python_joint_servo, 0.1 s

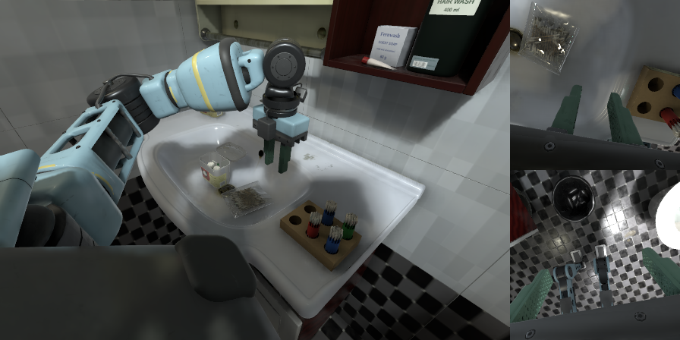R joints 141 39 -83 121 110 -98 84, 408 -142 958, 0 0 -100, 0 -100 0, 110. L joints 131 75 -80 111 97 -106 47, 448 413 922, -1 1 -100, 18 -98 -1, 33. Torso joints 294. Base. Head 59 36. Camera 193 75 1210, 41 69 -59, 86 -51 0
right.servo_j([2.462, 0.686, -1.450, 2.103, 1.927, -1.714, 1.458])
right.gripper.move(0.110)
left.servo_j([2.283, 1.308, -1.391, 1.935, 1.701, -1.842, 0.825])
left.gripper.move(0.033)
torso.move(0.294)
base.move(0.000, 0.000, 0.000)
head.move(1.035, 0.631)

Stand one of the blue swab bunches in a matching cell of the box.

right.servo_j([2.461, 0.687, -1.451, 2.104, 1.925, -1.713, 1.458])
left.servo_j([2.289, 1.190, -1.376, 1.948, 1.733, -1.842, 0.948])
head.move(1.032, 0.632)
